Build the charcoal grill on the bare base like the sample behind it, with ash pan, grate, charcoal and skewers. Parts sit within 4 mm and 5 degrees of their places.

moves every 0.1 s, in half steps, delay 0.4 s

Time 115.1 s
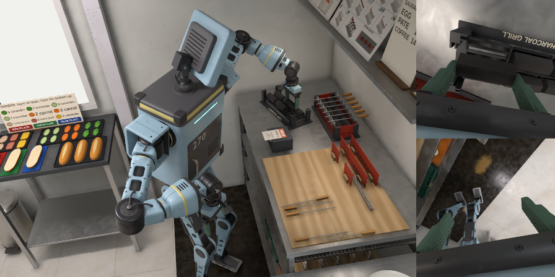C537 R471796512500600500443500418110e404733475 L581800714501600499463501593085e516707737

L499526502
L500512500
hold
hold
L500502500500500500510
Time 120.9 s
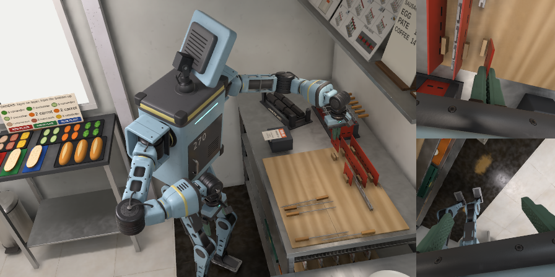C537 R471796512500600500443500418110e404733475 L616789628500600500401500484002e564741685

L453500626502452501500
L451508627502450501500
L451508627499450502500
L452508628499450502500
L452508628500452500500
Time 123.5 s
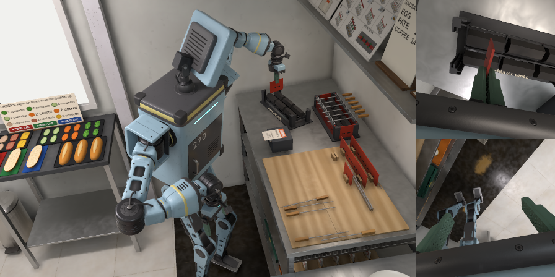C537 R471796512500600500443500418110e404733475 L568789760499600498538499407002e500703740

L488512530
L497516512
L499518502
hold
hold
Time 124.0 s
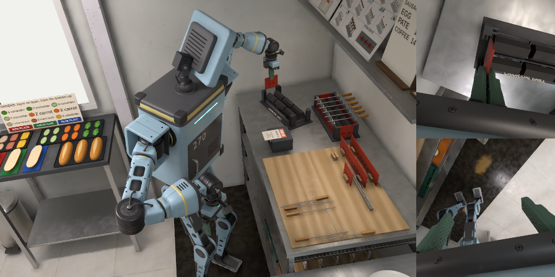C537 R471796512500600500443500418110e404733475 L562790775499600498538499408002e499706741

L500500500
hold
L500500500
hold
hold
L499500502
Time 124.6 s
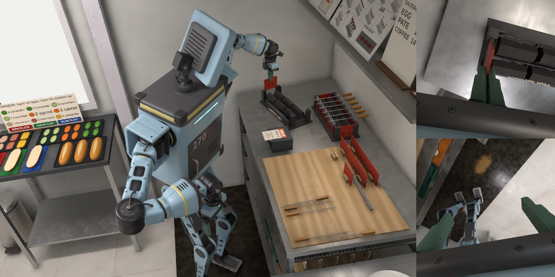C537 R471796512500600500443500418110e404733475 L561793777499600499538500408002e500708741

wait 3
L500518500
L500540500
L500554500
L500556500
L500552500
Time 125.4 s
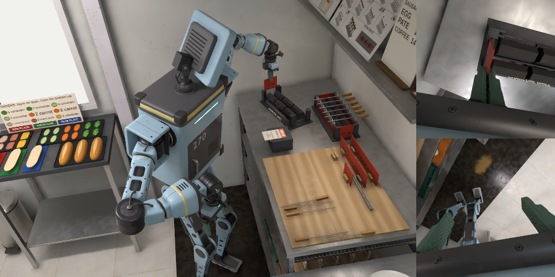C537 R471796512500600500443500418110e404733475 L561794777499600499538499408002e500708741

L500542500
L500530500500500500500
L500520500
L500510500
hold
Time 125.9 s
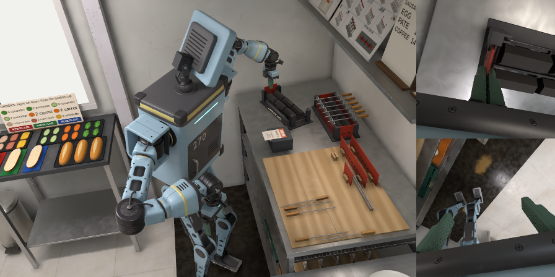C537 R471796512500600500443500418110e404733475 L561808777499600499538499408002e504714742

hold
L500500500
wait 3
L500500500500500500512
hold
hold
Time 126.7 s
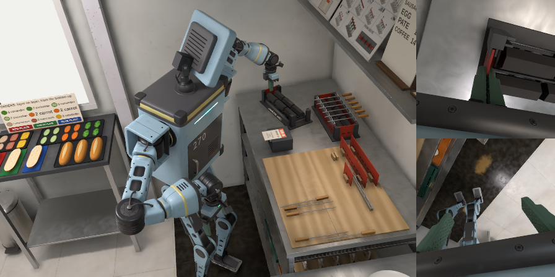C537 R471796512500600500443500418110e404733475 L561811777499600499538499408002e505717742

hold
hold
hold
L498472499
L495444496
L484428477
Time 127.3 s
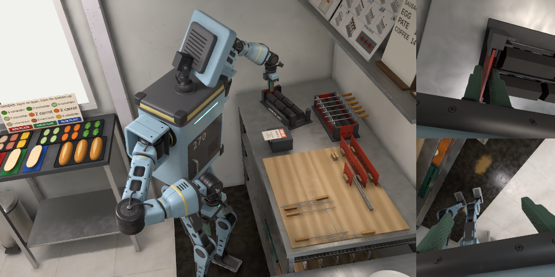C537 R471796512500600500443500418110e404733475 L561811776499600499538499408014e505717742

L476432458
L470462451
L472498456
L483512474
hold
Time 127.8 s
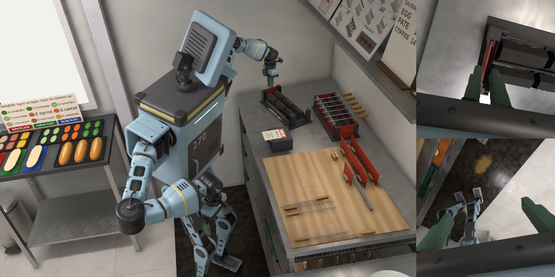C537 R471796512500600500443500418110e404733475 L560801775499600499538499408014e500710742

hold
hold
B501499499
B505495492
B514487480
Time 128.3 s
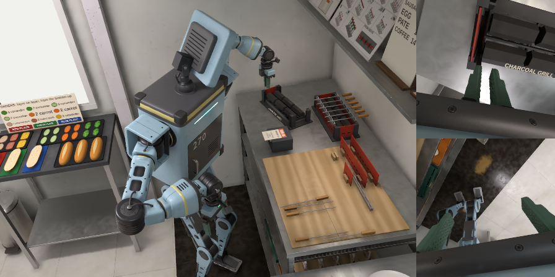C537 R471796512500600500443500418110e404733475 L554798766499600499538500408014e493703741

B522478468
B526473462
B525474464
B520481472
L497502508 B510490485
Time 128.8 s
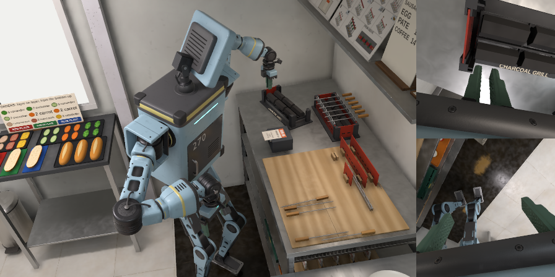C537 R468795508500600499440500420110e399733470 L561798758499600498535499406014e501704732

L499504508498500499500
hold
hold
hold
hold
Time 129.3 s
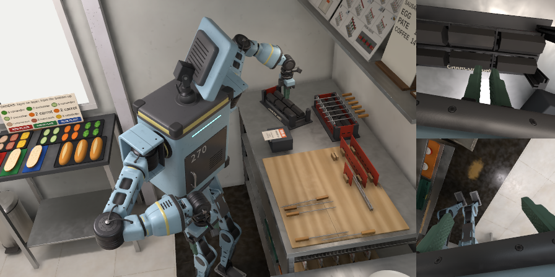C537 R460796490500600500433500426110e389733463 L578797730498600499525500403014e513703715

hold
hold
L510500474500494500500
L523500442500486500503
L537500411500478500500
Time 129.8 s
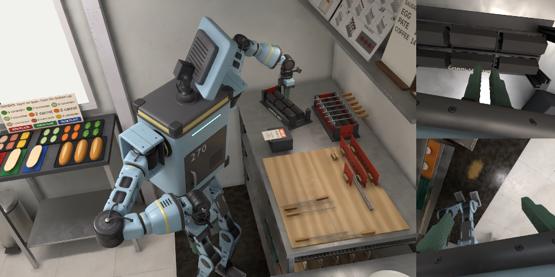C537 R460796491500600500433500426110e389733463 L577797731499600499525499403014e513704715

L543498392501472498500
L546500380501468498500
L548500377500468500500
L548500377500468500500
L548500377500468500503e556522482
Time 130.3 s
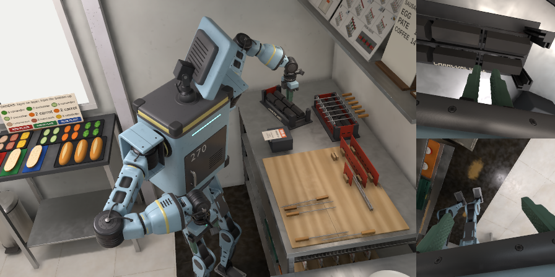C537 R460796491500600500433500426110e389733463 L582797717499600499537499407017e519700713

L549500377501468498500
L549500377501466498504
L548500375500466500500
L548500375498468499500
L548500375499468497500
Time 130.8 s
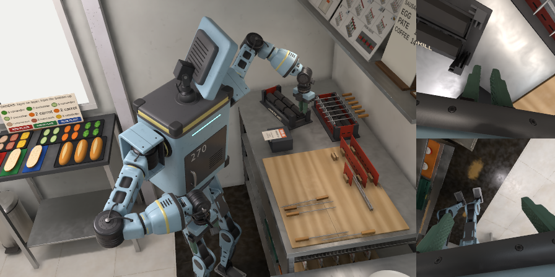C537 R460796491500600500433500426110e389733463 L593797688499600499560500420017e531702709

L547500379501468498500
L548500377500468500500
L546500374500468500504
L546500374501468498500
L548500375501468498500e559564399
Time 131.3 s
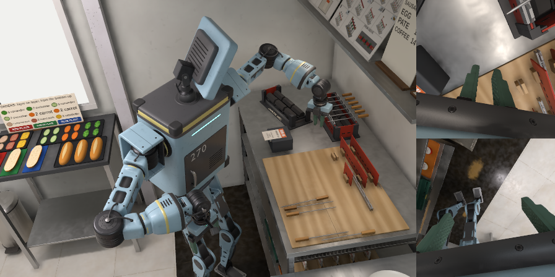C537 R460796491500600500433500426110e389733463 L606797654500600499581499441021e549716700

L548500377501468498500
L548498377501468498500
L546500376500468500500
L546500376500468500504
L544500380501470498500
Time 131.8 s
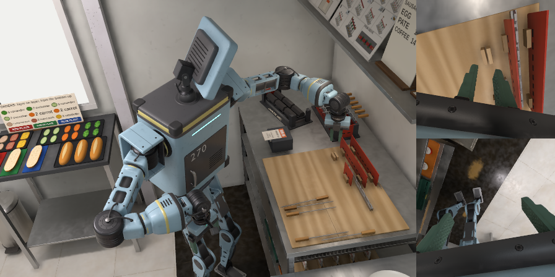C537 R460796491500600500433500426110e389733463 L618796621500600499595500468025e566737678

L541500389501472498500
L534500414501478498500
L525502441501484498500
L513502471
hold
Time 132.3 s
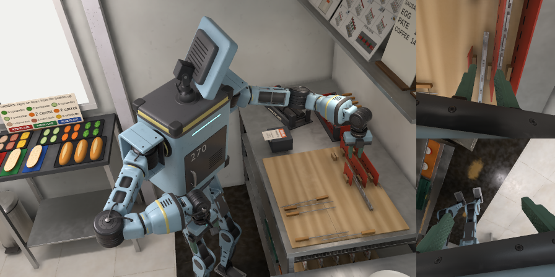C537 R460796491500600500433500426110e389733463 L631796588499600500600501497029e576744642

hold
hold
hold
L498508525
L496516553e506512567
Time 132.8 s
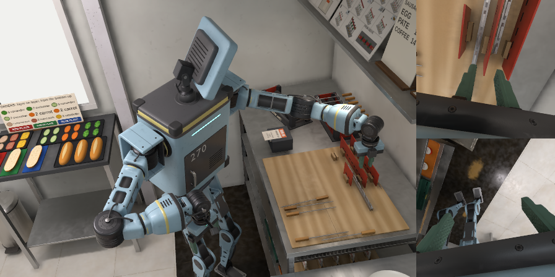C537 R460796491500600500433500426110e389733463 L636796574500600500600500509029e575742622

L495526582
L493532596
L492536598
L491536587
L495536563
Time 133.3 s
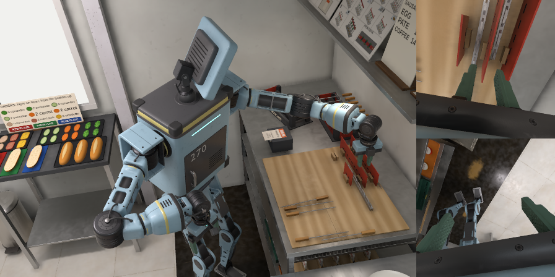C537 R460796491500600500433500426110e389733463 L635798581500600500600500509029e576744634

L496534539
L499522516
L500508506
hold
L500500500500500500470
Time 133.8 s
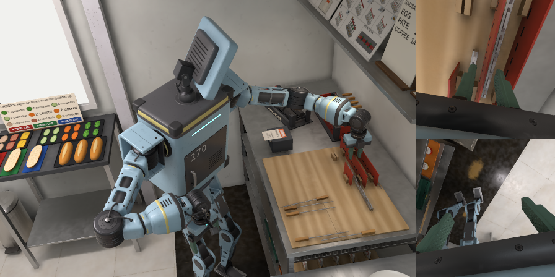C537 R460796492500600500433500426110e389733463 L634807602500600500600500509029e574747651

hold
hold
hold
hold
hold
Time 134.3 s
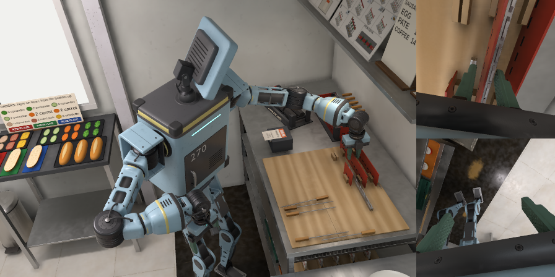C537 R460796491500600500433500426110e389733463 L634809605500600500600500509026e573748653

L502472501
L502440501
L499414508
L494408519501500498500
L482414549500496500500e494460557
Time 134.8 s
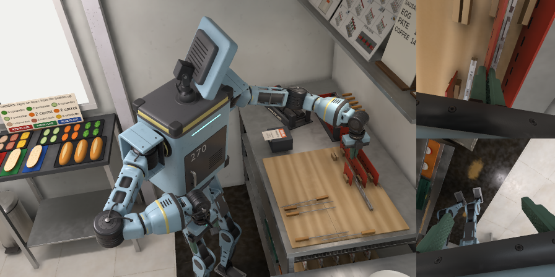C537 R460796491500600500433500426110e389733463 L633809605500600500600500509003e573748653

L475430578499494502500e482460582
L468458607499494502500e465462602
L461484624499492502500
L458494632500492500500
L456498631500492500500
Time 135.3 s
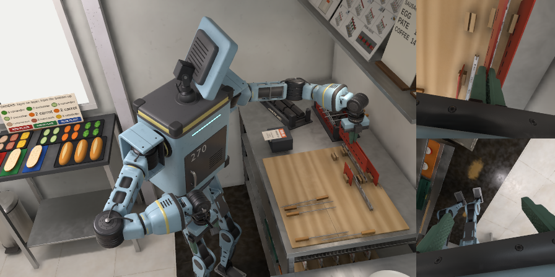C537 R460796491500600500433500426110e389733463 L631786614501600500599499511003e572739665

L457496629500492500500
L459496630500492500500
L458496632499492502500
L458496632499492502500e429438551
L458496632502492501500e432446541
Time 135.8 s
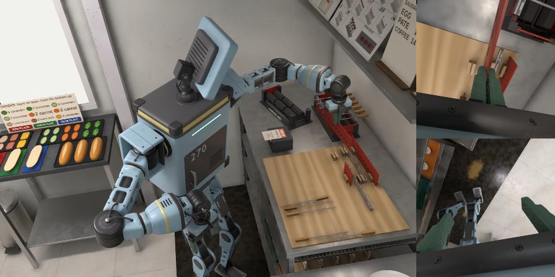C537 R460796491500600500433500426110e389733463 L620784648501600499598499518003e556724693

L459498630502492501500e435450532
L457496629500492500500e442460526
L457498629500492500500e445472522
L458496632500492500500
L458496632502492501500
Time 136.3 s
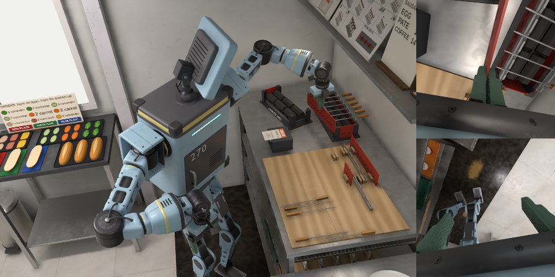C537 R460796491500600500433500426110e389733463 L609784683500600499597500525003e538707706

L459496630502492501500
L457498629500492500500
L458502625500492500500
L461508616502492501500
L471518583
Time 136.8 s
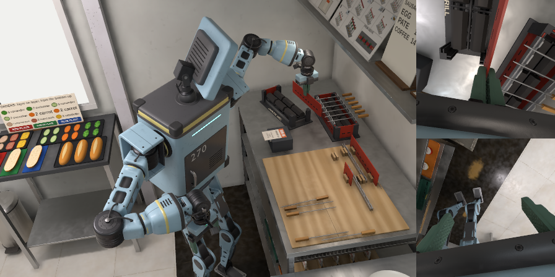C537 R460796491500600500433500426110e389733463 L598784718500600499595500532003e526702711

L484526551502498501500
L495520522
hold
hold
hold
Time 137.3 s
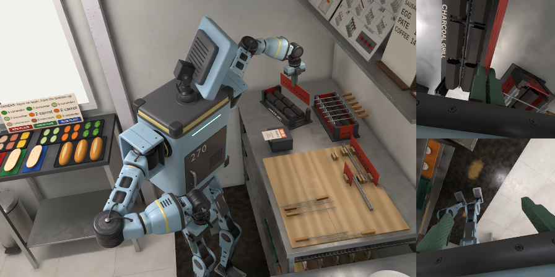C537 R460796492500600500433500426110e389733463 L590787743500600499593500537003e523706713

L499508497
L499518496499498497500
L499520496
L501516498500500500500
hold
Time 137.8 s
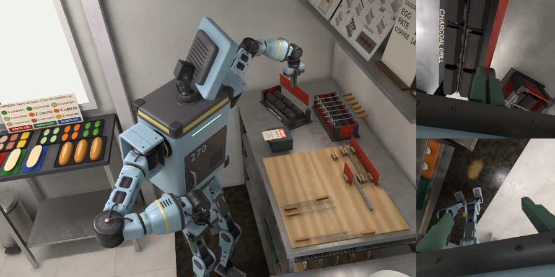C537 R460796491500600500433500426110e389733463 L590789745500600500593500537003e524708713

hold
hold
L500518500
L500540500
L501554496
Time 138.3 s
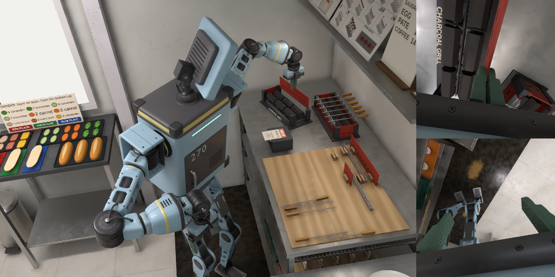C537 R460796491500600500433500426110e389733463 L590793744501600499593500538003e524710713

L505560491
L505560491
L504564493
L504556495
L503542497
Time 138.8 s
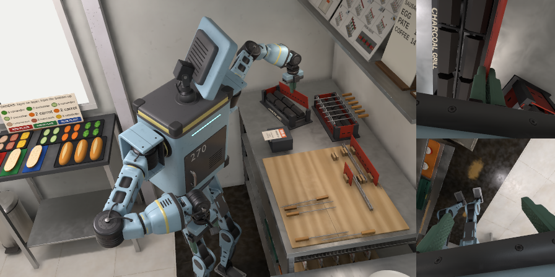C537 R460796491500600500433500426110e389733463 L589801745502600499592499538003e526714713

hold
L503518499
hold
hold
L503510499500500500511
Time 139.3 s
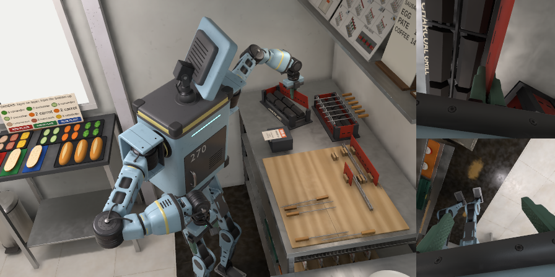C537 R460796491500600500433500426110e389733463 L590809744501600499592499538003e529718712

L503504499
L501502498
hold
hold
hold
hold
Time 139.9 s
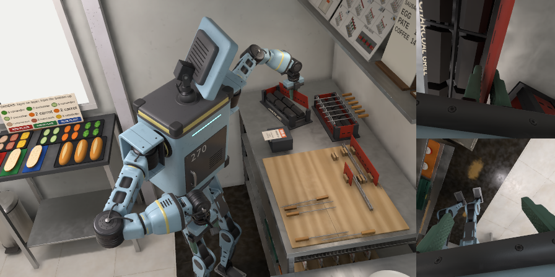C537 R460796492500600500433500426110e389733463 L590810744501600499592499538014e529718712

hold
hold
L499476502490502497500
L497452503483502495500
L494444505480500491500
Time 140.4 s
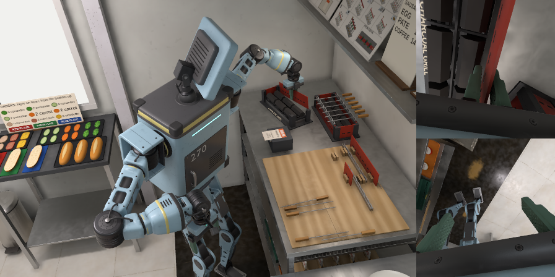C537 R460796491500600500433500426110e389733463 L590809744501600499592499538014e529717712

L494452505482500492500
L497472503489500494500
L502490501
hold
L500500500499500502486
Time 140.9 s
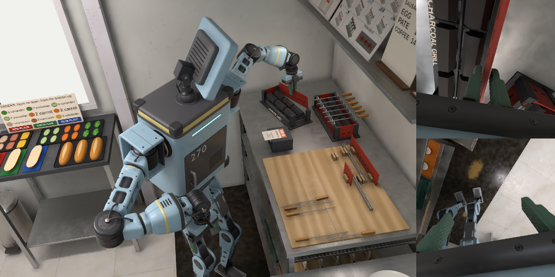C537 R460796491500600500433500426110e389733463 L589799745506599486593499538014e524717714

hold
L500502500500500500500
hold
hold
hold
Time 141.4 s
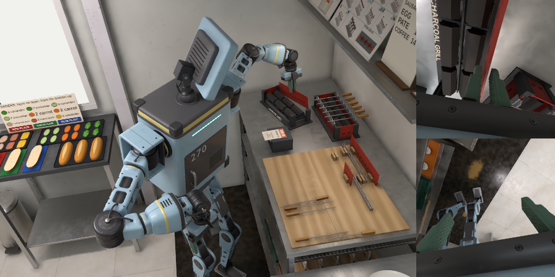C537 R460796491500600500433500426110e389733463 L589797745507599484593500538003e524717714

L501494498504500501500
L501486498506500502500
L501480498508500502500
L501480498510500503500
L501484498510500503500
L501488498508500502500
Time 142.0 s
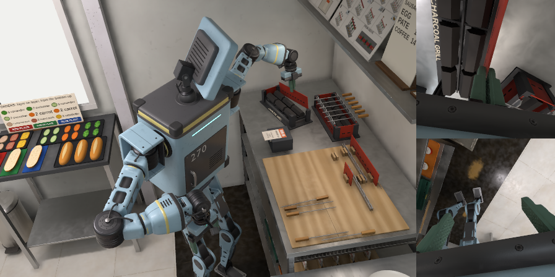C537 R460796492500600500433500426110e389733463 L589797745507599486593499538003e523715714

L500494500506500502500
L500498500504500501500
L500502500503500503500
L501504498503500503500
hold
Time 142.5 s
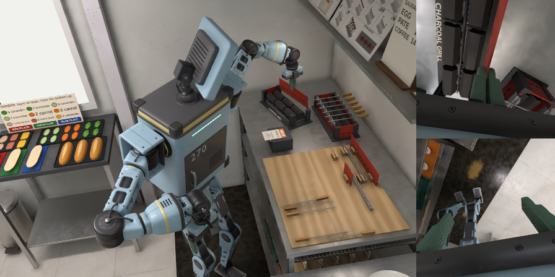C537 R460796491500600500433500426110e389733463 L589793745504600494593499538003e523711714

hold
hold
L501526498502500501500
L501552498
L503566497502500501500
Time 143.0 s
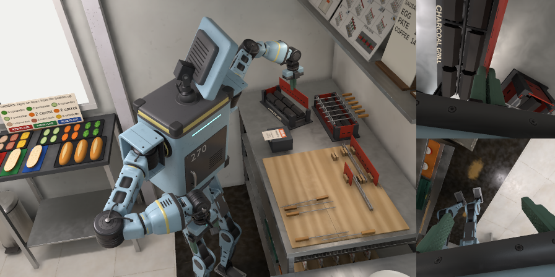C537 R460796491500600500433500426110e389733463 L589794744502600496593499538003e524710714

L503562499504500501500
L501548498
L500528500
L500512500
hold
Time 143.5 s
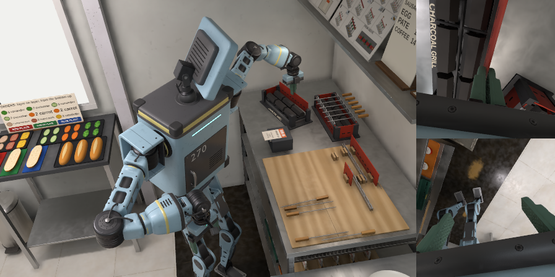C537 R460796491500600500433500426110e389733463 L590805744502600498593499538003e528716713

hold
hold
L500502500500500500511
hold
hold
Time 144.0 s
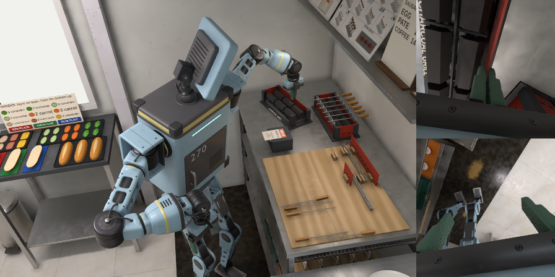C537 R460796491500600500433500426110e389733463 L590810744502600499593499538003e529718712

hold
hold
hold
L501474498
L501446496
L507424483500502500500
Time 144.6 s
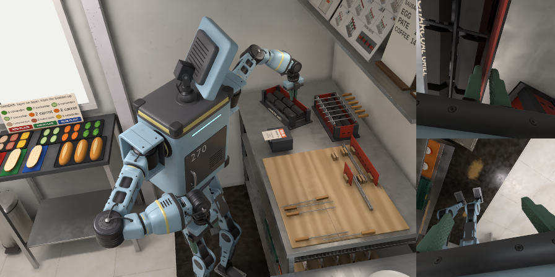C537 R460796491500600500433500426110e389733463 L590810744502600499593499538014e529718712

L517418466500502500503
L533434437500504500500
L547460412499506502504
L559486395499508502500
L561502387500508500500
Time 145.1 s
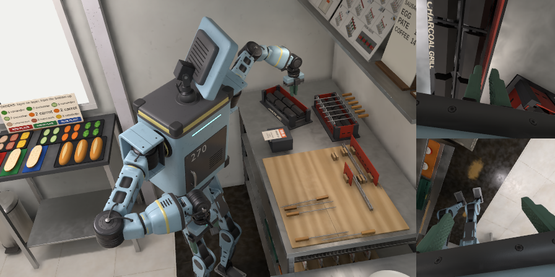C537 R460796491500600500433500426110e389733463 L591798741502600499593499537014e525710713

L562506385500508500500e541516484
L562506385500508500503
L562508385500508500500
L560510385500508500500
L562508383500508500500
